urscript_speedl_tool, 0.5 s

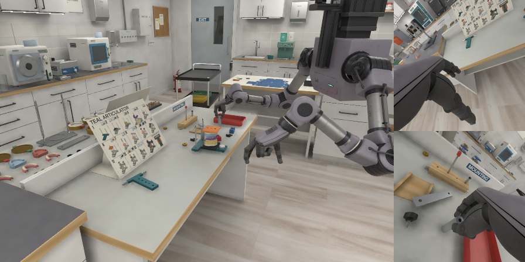R 154 571 1695, -2 100 1, -78 -2 63, 13, tips 15 32 124, 22 60 125, 5 61 126, -11 40 62, -27 38 57. L 234 436 822, 0 100 0, 100 0 -9, 96, tips 15 10 124, 26 -103 125, 5 -104 125, -11 -40 66, -27 -37 59. Base. Camera 650, 0 37 93, 100 0 0

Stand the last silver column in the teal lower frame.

speedl(in_tool([0.000, 0.001, -0.038, 0.00, 0.00, 0.00]), a=5) # right
rq_move(255) # right
set_thumb([0.000, 0.000, 0.000]) # right
set_index([0.000, 0.000, 0.000]) # right
set_middle([0.000, 0.000, 0.000]) # right
set_ring([0.000, 0.001, -0.006]) # right
set_little([0.000, 0.001, -0.005]) # right
speedl(in_tool([0.000, 0.000, 0.000, 0.00, 0.00, 0.00]), a=5) # left
rq_move(0) # left
set_thumb([0.000, 0.000, 0.000]) # left
set_index([0.000, 0.000, 0.000]) # left
set_middle([0.000, 0.000, 0.000]) # left
set_ring([0.000, 0.000, 0.000]) # left
set_little([0.000, 0.000, 0.000]) # left
set_base([0.000, 0.000, 0.000])
